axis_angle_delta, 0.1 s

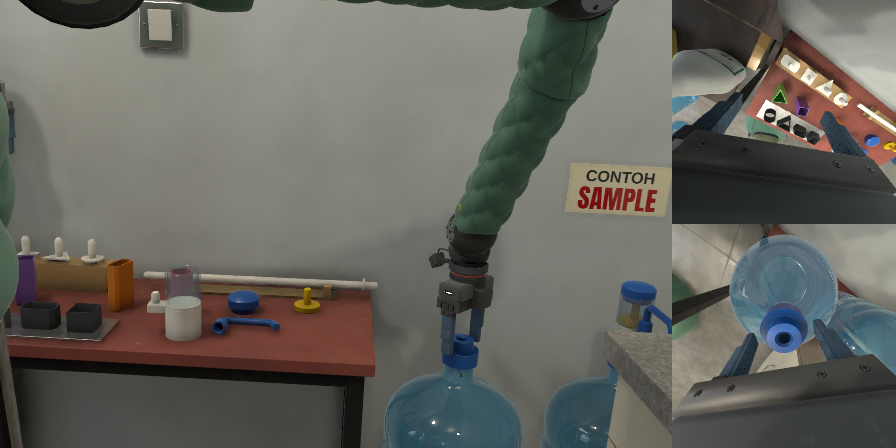R 374 -859 754, -1 0 -100, 46 -89 0, 78. L 740 -15 1058, 0 0 -100, 0 -100 0, 110. Camera -591 -287 1238, 92 -30 -24, -30 -95 5

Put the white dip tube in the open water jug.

right position: 0.3 0.2 4.1; rotation: 0.36 -0.56 0.75 2.0
left position: 0.0 0.1 0.0; rotation: -0.73 -0.67 0.14 0.1
